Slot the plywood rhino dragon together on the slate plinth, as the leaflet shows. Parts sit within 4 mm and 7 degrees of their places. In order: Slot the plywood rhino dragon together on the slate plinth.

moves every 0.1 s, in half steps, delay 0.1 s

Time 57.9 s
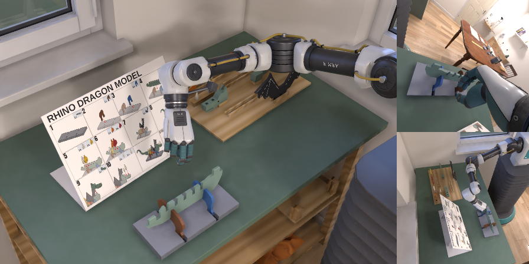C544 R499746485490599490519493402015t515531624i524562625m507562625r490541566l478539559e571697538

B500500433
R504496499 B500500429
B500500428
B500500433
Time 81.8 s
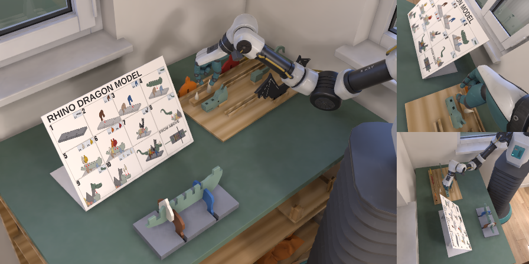C544 R516746563500600500400500509008t515531624i515563625m506544574r490540566l479539560e607733539

B501498494
B501499496
B501500497
hold
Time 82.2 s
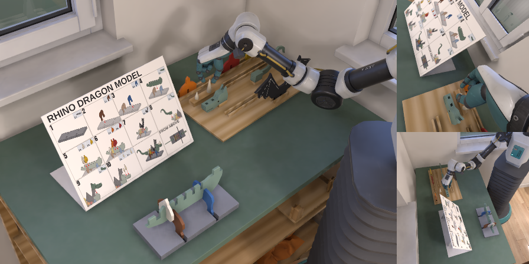C544 R517747566500600500401500510008t515531624i515563625m506544574r490540566l479539560e608733540

hold
hold
hold
R506498508500502500500
R512498518500506500500
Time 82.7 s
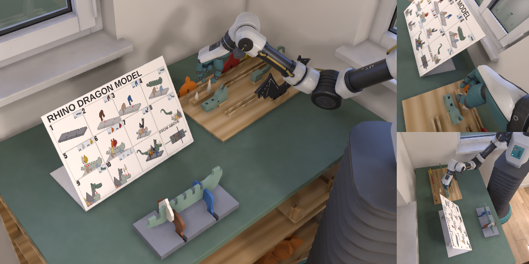C544 R517746566500600500401500510008t515531624i515563625m506544574r490540566l479539560e608733540

R525498539500510500500
R536498559500514500500
R545498580500520500500
R552496592501524502500
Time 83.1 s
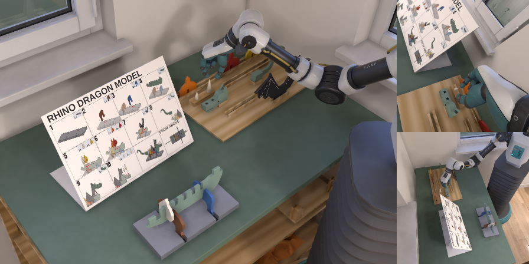C544 R522747576500600499402500519008t515531624i515563625m506544574r490540566l479539560e616731549

R555498598501524502500
R555498598500524500500
R556500599500524500500
R556500599502524499500
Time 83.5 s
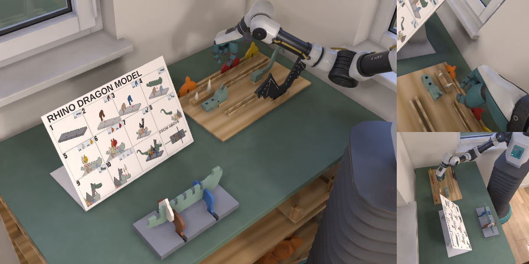C544 R533747597500600499407500536008t515531624i515563625m506544574r490540566l479539560e629724563

R556500596502524499500
R555502598500526500500
R556506599501526502500
R556508599501524502500
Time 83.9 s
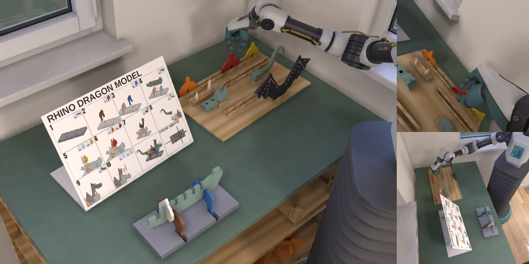C544 R544748618500600499414500552008t515531624i515563625m506544574r490540566l479539560e637715571

R557512598502524499500
R555514595502524499500
R548520587503522500500
R542524577501520502500
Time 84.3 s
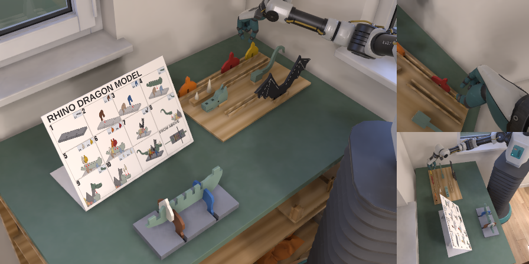C544 R555752639500600500424500565008t515531624i515563625m506544574r490540566l479539560e638711574

R533530559500516500500
R523532538502510499500
R512528518
R507520505503502500500
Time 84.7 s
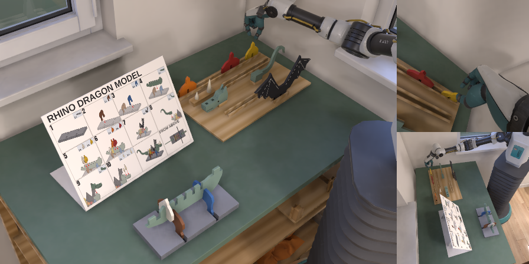C544 R562759651500600500431500573008t515531624i515563625m506544574r490540566l479539560e633711573

hold
R503500497
hold
hold
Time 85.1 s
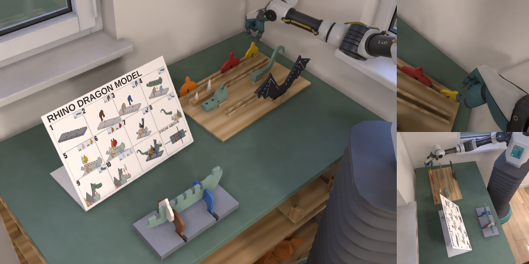C544 R562761651500600501432499573008t515531624i515563625m506544574r490540566l479539560e632712573

hold
hold
hold
R501494494
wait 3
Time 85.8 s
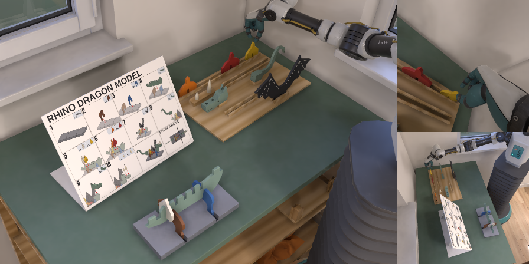C544 R562761651500600501432499573008t515531624i515563625m506544574r490540566l479539560e632712573

R503502497499500498500
R503508497497500497500
R502518496
R501522494
R502518496
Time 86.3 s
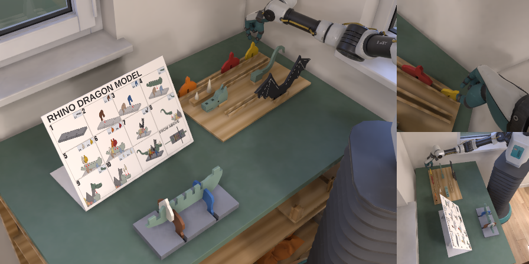C544 R562764651501600499432501573008t515531624i515563625m506544574r490540566l479539560e630712572

R503510497
R502502496
hold
hold
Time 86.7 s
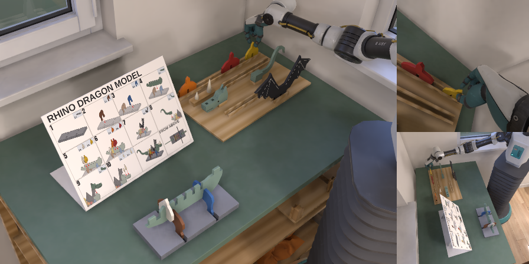C544 R562767651501600499432501573008t515531624i515563625m506544574r490540566l479539560e629713571

Rt501506500i501495500
hold
Rt500506500i500495500
Rt500505500i500495500
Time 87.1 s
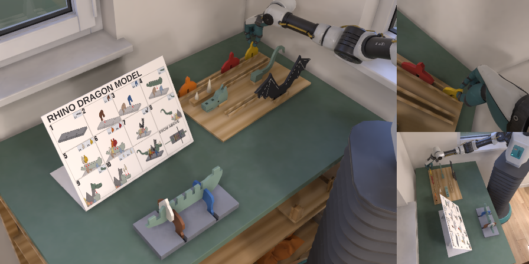C544 R562767651501600499432501573000t515536625i516558626m506544574r490540566l479539560e629713571

Rt500505500i501495500
Rt500502499i500497499m500500499r500500499l500500499
Rm500500498r500500498l500500498
Rm500500497r500500497
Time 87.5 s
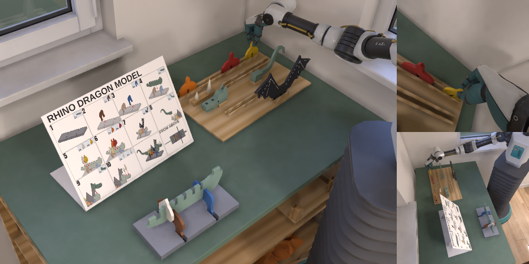C544 R562767651501600499432501573000t515537625i516557626m506544574r490540565l478539559e629713571

Rt500503499l501500498
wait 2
R502488496
R502478496
R503464497
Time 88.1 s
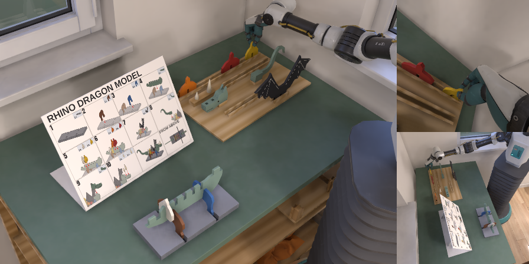C544 R562767651501600499432501573000t515537624i516557626m506544571r490540563l479539557e629713571

R503456495
R497444487500498500500
R490436475500494500500
R477430454500490500500
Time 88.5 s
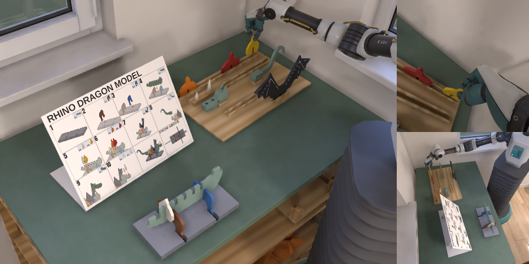C544 R561757650501600499431501572000t515537624i516557626m506544571r490540563l479539557e634710574

R467430434500484500500
R459434422498480501500
R455440418498478501500
R453444414500478500500
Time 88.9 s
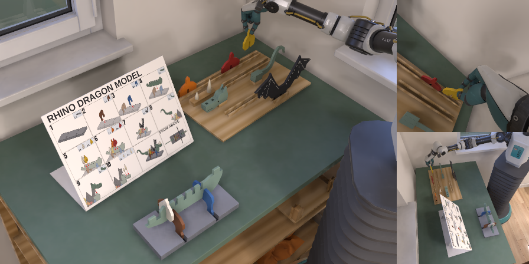C544 R554744637501600500423501564000t515537624i516557626m506544571r490540563l479539557e638708575

R450448411500476500500
R449450410498476501500
R449452410498476501500
R450454411500476500500
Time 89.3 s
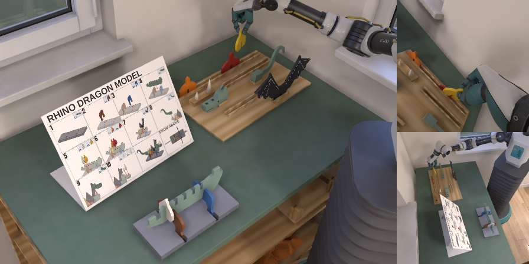C544 R545735621501600500414500552000t515537624i516557626m506544571r490540563l479539557e634710574

R450456411500478500500
R454460416500478500500
R460464427500480500500
R468466439500484500500
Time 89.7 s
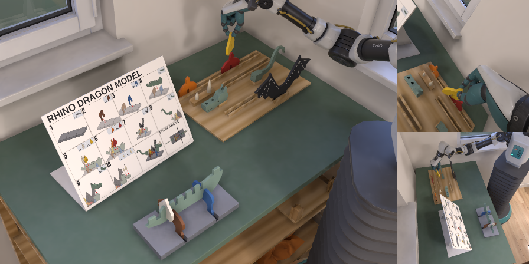C544 R533726601500600500406500535000t515537624i516557626m506544571r490540563l479539557e620716566

R475472454500488500500
R485478469
R493482482499496498500
R498488491
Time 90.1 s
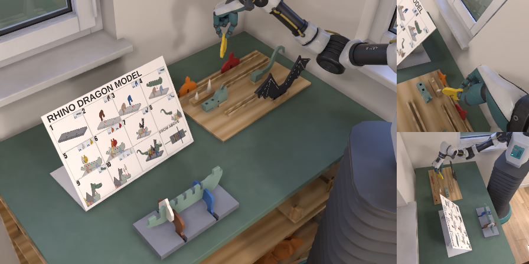C544 R529721593500600501404500528000t515537624i516557626m506544571r490540563l479539557e614717562

hold
Rt501502499m500500499r500501499
hold
hold
